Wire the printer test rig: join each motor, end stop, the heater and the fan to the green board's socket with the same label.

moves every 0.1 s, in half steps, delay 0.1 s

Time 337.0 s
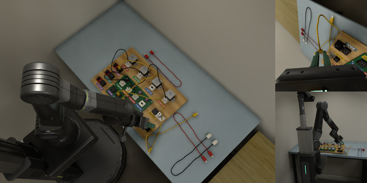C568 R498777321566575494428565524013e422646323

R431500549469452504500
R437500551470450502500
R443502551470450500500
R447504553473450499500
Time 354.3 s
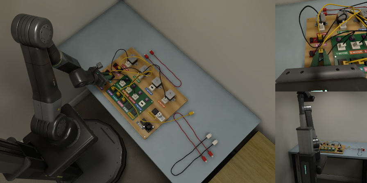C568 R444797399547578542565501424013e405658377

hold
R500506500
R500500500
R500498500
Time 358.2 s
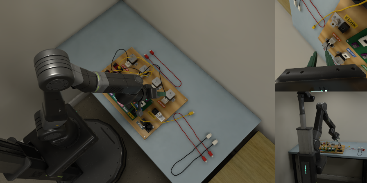C568 R515774358569569521428566520027e431651334

R577510464534538506500e553526490
R583518460538542506500e562532476
R578522461542540507500
R571526464544538508500
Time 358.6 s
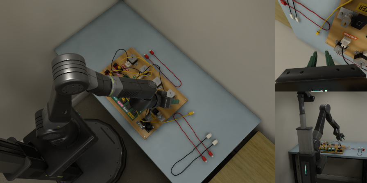C568 R532778350571568519435553554027e442656332

R562532471544536508500
R549538477543534509500
R538542482545534512500
R526542488540528513500
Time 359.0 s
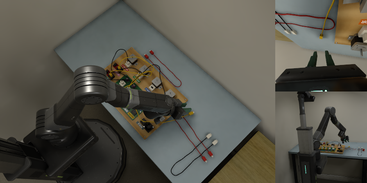C568 R546785343572566522451525583027e455665326

R514542492530522511500
R506536496519514507500
R501534498507506505500
R498524499
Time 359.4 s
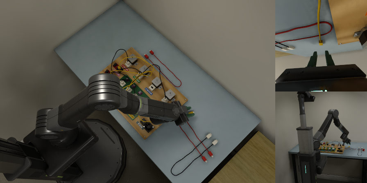C568 R550795341570567525466501594027e464672323

hold
hold
hold
hold
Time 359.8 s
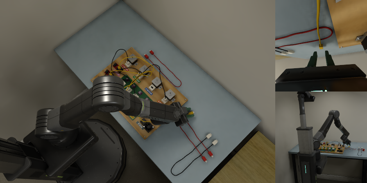C568 R550798341570567525466500594027e466674323

hold
R496496501
hold
R497498501
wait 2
R501514503500496500500
R505530504502494501500
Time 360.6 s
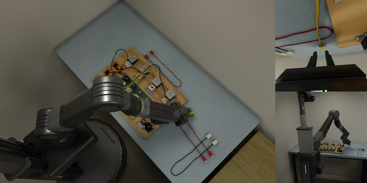C568 R550798341570567525466500594027e466674323

R506530502
R501518503
R499506502
hold
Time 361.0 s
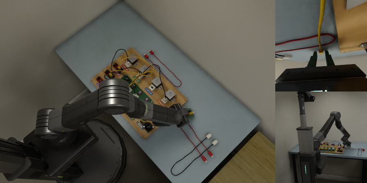C568 R551804342569567527464499593027e470679322

hold
R497498501500500500473
hold
hold
hold
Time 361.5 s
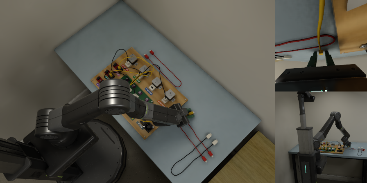C568 R551804342569567527464499593024e470679322

hold
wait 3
R492476497499500497500
R486452493498500495500
R472432483488496491500
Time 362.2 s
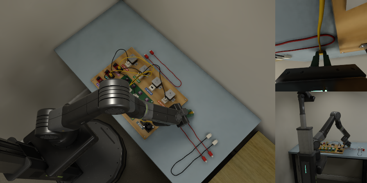C568 R551803342569567527464500593013e469678322

R458424476474492489500
R439420469466488490500
R423420466460486492500
R414422468458486493500
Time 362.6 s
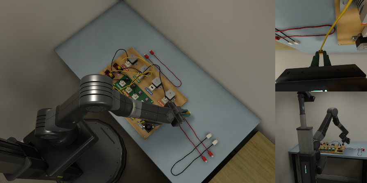C568 R543787337573566520459518590013e455665321

R407428475457484495500
R399436484457482495500
R396440494457480495500e386450503
R394446504456476497500e386458499
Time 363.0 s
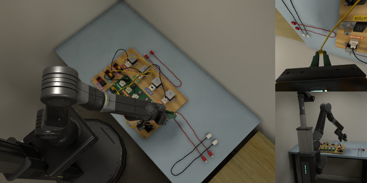C568 R523771331574567508451546574013e432650322

R394452517458470498500e385464500
R395460532458466498500e385472505
R397470543456462497500
R404478552456458497500
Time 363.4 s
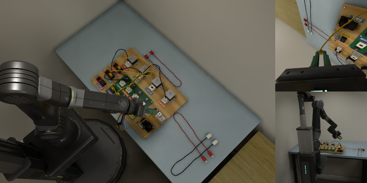C568 R500760334575566503440567544013e406642322

R413486558461454496500
R422494563463452495500
R429500566463452495500
R434504565466452494500
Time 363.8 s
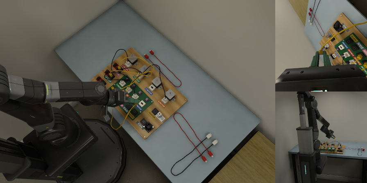C568 R481756346576564508435576501013e388640320

R438508565468452495500
R442512564469450493500
R446518561467450492500
R448522560467450492500
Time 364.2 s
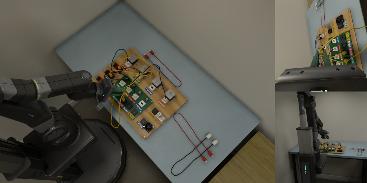C568 R467758359575564519447574459013e384640317

R449524558467452490500
R450526554470452489500
R451528552470452489500
R453532547468452488500
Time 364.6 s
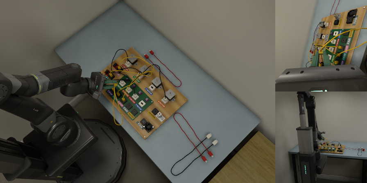C568 R456763372571564530474563427013e389640322

R456536546468452488500
R457538542469452486500
R457540535468452484500
R459542530469452485500
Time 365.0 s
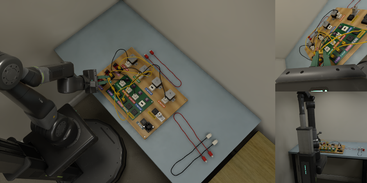C568 R446770382565566539509544411013e394642335

R461546526469452485500
R463550520469452485500
R466552517469454485500
R472550511474460489500
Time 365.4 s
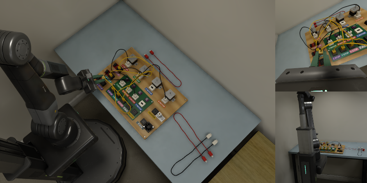C568 R437780388557568545546519413013e394647356

R479548505479470492500
R487542502484484496500
R494534500487494500500
R499520497
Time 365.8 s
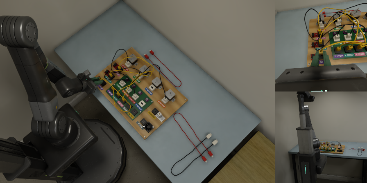C568 R433791390551572546565502424013e393656376

R499508496497500501500
hold
R501498498
hold
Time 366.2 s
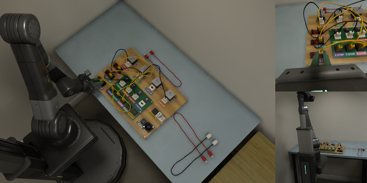C568 R432794389551574544566500425013e393658379

hold
R500502500
R501506498499502497500
R501508498
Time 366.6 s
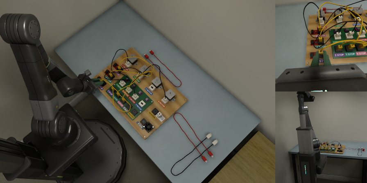C568 R432794389551574544566500424013e393658379

R500510500
R502512501
R501514498
R501518498
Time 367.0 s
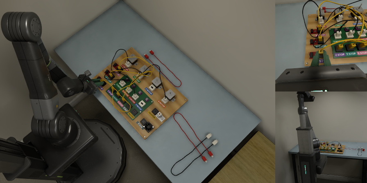C568 R432796389552574543565499424013e393661383

R500520500
R500518500
R500512500499500504500
hold
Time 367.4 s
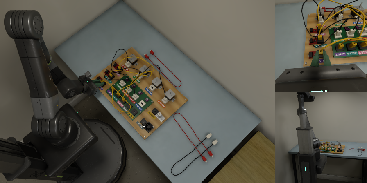C568 R433797389553573544565499424013e392665388

hold
R500504500
R500498500
R500496500
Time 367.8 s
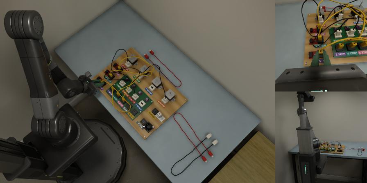C568 R433797389552573543565499424013e392664388

hold
hold
R501500498500500500500
hold
hold
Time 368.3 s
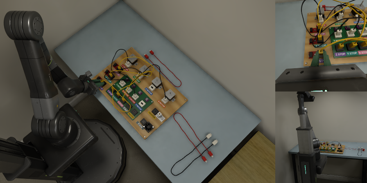C568 R433797389551574543565499424013e393663386

hold
R500500500500500500514
hold
hold
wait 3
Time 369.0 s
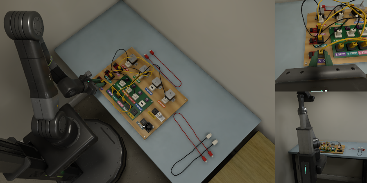C568 R433797390551574543565499424027e393663386

R499498497
R501480496504500499500
R506458496509498499500
R519442488506486500500
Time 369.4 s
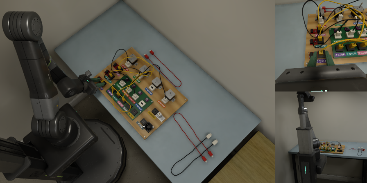C568 R433795389551573544565500424027e393661384

R537436481500474500500
R562440465492474497500
R581450453490482492500
R593462444487490489500
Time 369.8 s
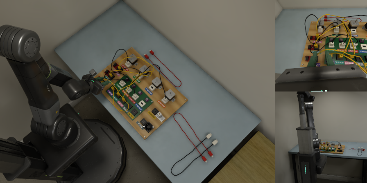C568 R443782384545574551576498435027e400648357

R596470441483496487500
R597478440483500489500
R598484436481500489500
R599488434478500490500
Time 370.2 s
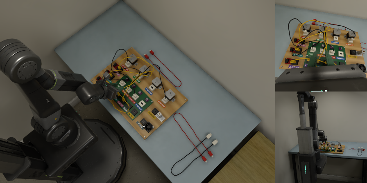C568 R463776371549576544578485439027e405644340

R599490434477500492500
R598494431477500492500
R598496429477500494500
R596498429474498495500
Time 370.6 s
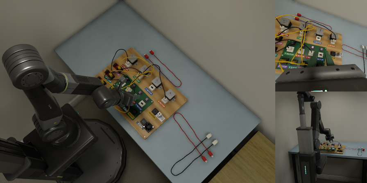C568 R484774357553579531577470444027e412644335

R595500426474496495500
R596502424474494497500
R596502424473494499500
R594502424470492500500
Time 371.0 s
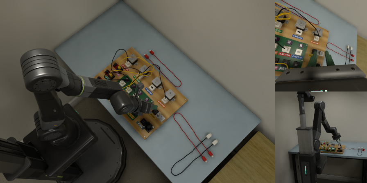C568 R505774342554582517578458454027e422647333

R592504423468490499500
R592506423468488501500
R590508422465488502500
R590512422463486503500
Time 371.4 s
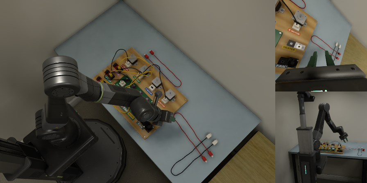C568 R524775325553585502582450472027e435652329

R588514423462484505500
R586518423459482508500
R581522423454480511500
R574526427451478512500
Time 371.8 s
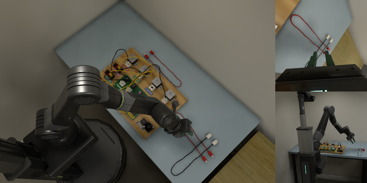C568 R543778307549585482587450498027e450660326

R565528434452478514500
R552532445451478518500
R541536453450478520500
R531538462452476521500
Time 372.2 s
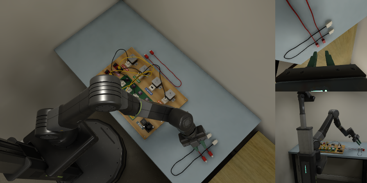C568 R556784292543580459590467529027e464672323

R522538468456476522500
R513536477461480520500
R505534485470486517500
R501532492483492513500
